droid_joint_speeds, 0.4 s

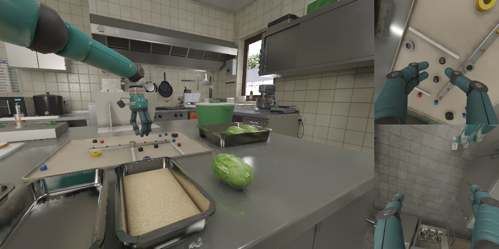R joints -3 147 14 63 -37 106 85, 385 -456 444, 0 0 -100, 0 100 0, 126, tips 0 -75 146, 12 74 147, -12 74 147. L joints 84 85 -89 48 -64 80 73, 470 628 89, 1 -7 -100, -8 99 -7, 31, tips 0 25 146, 12 -23 147, -12 -24 147. Torso joints 470. Base. Head 45 10. Camera 174 66 227, 70 70 -17, 71 -71 0

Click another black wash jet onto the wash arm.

[0.00, 0.00, 0.00, 0.00, 0.00, 0.00, 0.00, 0.00, 0.000, 0.000, 0.000, 0.000, 0.000, 0.000, 0.000, 0.000, 0.000, -0.15, -0.13, 0.00, -0.19, 0.05, -0.08, -0.16, 0.75, 0.000, 0.000, 0.000, 0.000, 0.000, 0.000, 0.000, 0.000, 0.000, 0.000, 0.000, 0.000, 0.000, 0.00, 0.00]
